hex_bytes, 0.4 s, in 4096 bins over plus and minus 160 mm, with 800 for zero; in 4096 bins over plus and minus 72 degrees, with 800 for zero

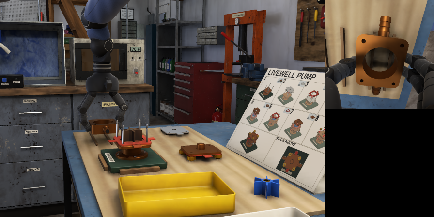R -201 263 1269, 0 100 -1, -93 0 -36, 83, tips 0 -53 176, 15 54 178, -15 52 178. Base. Camera 331, 0 16 99, 100 -1 0

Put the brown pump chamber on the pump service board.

7F68039188008008008C8800800800800800800800800800800800800
